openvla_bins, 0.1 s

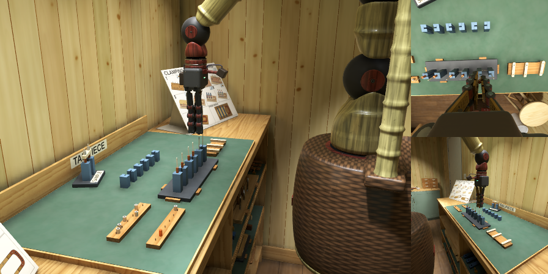R -27 -31 1106, 0 96 28, 27 -27 92, 6. Camera 444, 0 -96 -29

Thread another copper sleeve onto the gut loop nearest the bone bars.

128 130 128 128 128 128 1
